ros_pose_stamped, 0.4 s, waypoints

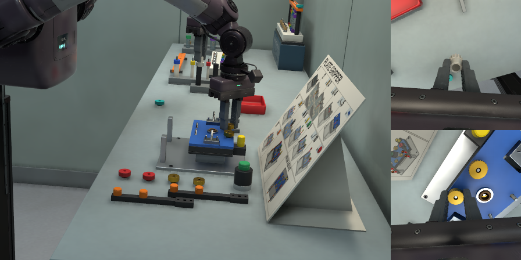R 565 -16 82, 0 0 -100, -70 -72 0, 23. L 441 305 182, 0 0 -100, -35 -94 0, 17. Base. Camera 653 -1411 525, -12 94 -32, 99 14 6
right_pose: {position: {x: 0.5649, y: -0.0162, z: 0.0825}, orientation: {x: -0.926, y: 0.377, z: 0.002, w: 0.002}}
right_gripper: {position: 0.0232}
left_pose: {position: {x: 0.4413, y: 0.3051, z: 0.1825}, orientation: {x: 0.984, y: -0.177, z: -0.001, w: 0.001}}
left_gripper: {position: 0.0173}
base: {forward: 0.0000, left: 0.0000, turn_left: 0.000}

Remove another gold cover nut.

right_pose: {position: {x: 0.5647, y: -0.0175, z: 0.0828}, orientation: {x: -0.925, y: 0.379, z: 0.002, w: 0.001}}
right_gripper: {position: 0.0332}
left_pose: {position: {x: 0.4410, y: 0.3049, z: 0.1827}, orientation: {x: 0.984, y: -0.177, z: -0.001, w: 0.001}}
left_gripper: {position: 0.0000}
